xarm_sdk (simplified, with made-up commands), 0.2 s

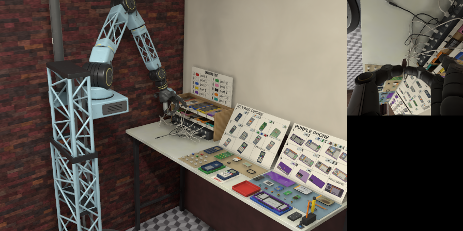R 635 108 208, 34 -20 -92, 90 36 26, 4, tips 0 -17 159, 30 94 176, 0 10 161, -30 95 177. Camera -783 -1841 1063, 55 76 -34, 81 -58 1
arm.set_servo_cartesian([634.7, 108.4, 208.5, 164.4, 17.4, 106.9])
arm.set_gripper_position(22)
arm.move_thumb(0.0, -16.7, 158.9)
arm.move_index(30.3, 93.9, 176.3)
arm.move_middle(0.0, 10.5, 160.7)
arm.move_ring(-30.3, 94.5, 176.6)

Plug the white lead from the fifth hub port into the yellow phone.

arm.set_servo_cartesian([658.4, 106.7, 209.6, 153.3, 7.1, 86.5])
arm.set_gripper_position(0)
arm.move_thumb(0.0, -5.9, 152.5)
arm.move_middle(0.0, -5.4, 150.7)
arm.move_ring(-30.3, 94.2, 176.8)
